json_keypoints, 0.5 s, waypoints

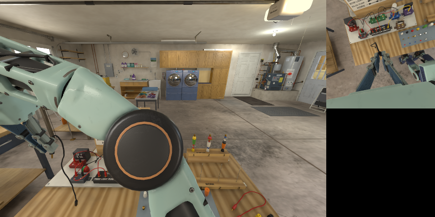R 291 477 464, 35 0 -94, 0 -100 0, 11. Base. Camera 13 136 682, 94 1 -34, 1 -100 0
{"arm": {"points": [249.0, 477.0, 576.3, 290.5, 491.9, 463.6, 290.6, 461.3, 463.7]}, "base": [0.0, 0.0, 0.000]}

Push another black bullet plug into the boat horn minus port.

{"arm": {"points": [249.1, 477.5, 575.0, 290.5, 487.2, 462.4, 290.5, 467.2, 462.4]}}
